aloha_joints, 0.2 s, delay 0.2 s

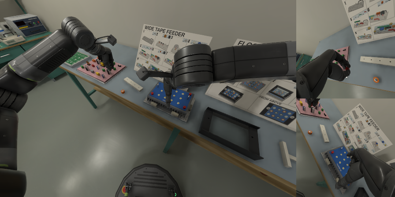R joints 121 30 -94 125 -109 86 -87, 436 -48 142, 2 -1 -100, 100 5 2, 70, tips 15 -12 123, 16 104 124, 6 43 77, -10 40 66, -21 39 60. L joints 96 47 -69 92 63 -82 43, 616 252 142, 0 0 -100, -100 -2 0, 4, tips 15 -35 124, 24 -52 126, 6 -55 125, -10 -43 56, -22 -42 51. Torso joints 193. Base. Head 4 42. Camera 150 7 451, 63 5 -77, 7 -100 -1
[1.673, 0.822, -1.210, 1.605, 1.099, -1.423, 0.747, 0.04, 0.015, -0.035, 0.124, 0.024, -0.052, 0.126, 0.006, -0.055, 0.125, -0.010, -0.043, 0.056, -0.022, -0.042, 0.051, 2.107, 0.530, -1.642, 2.183, -1.895, 1.509, -1.521, 0.73, 0.015, -0.012, 0.123, 0.016, 0.104, 0.124, 0.006, 0.043, 0.077, -0.010, 0.040, 0.066, -0.021, 0.039, 0.060, 0.193, 0.000, 0.000, 0.000, 0.071, 0.732]

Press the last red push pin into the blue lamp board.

[1.677, 0.811, -1.212, 1.601, 1.095, -1.429, 0.752, 0.00, 0.016, -0.042, 0.122, 0.023, -0.049, 0.124, 0.006, -0.051, 0.123, -0.010, -0.043, 0.056, -0.021, -0.042, 0.051, 2.105, 0.545, -1.642, 2.188, -1.897, 1.503, -1.528, 0.73, 0.016, -0.012, 0.123, 0.016, 0.105, 0.124, 0.006, 0.043, 0.074, -0.010, 0.040, 0.066, -0.021, 0.039, 0.060, 0.193, 0.005, -0.017, 0.000, 0.072, 0.731]
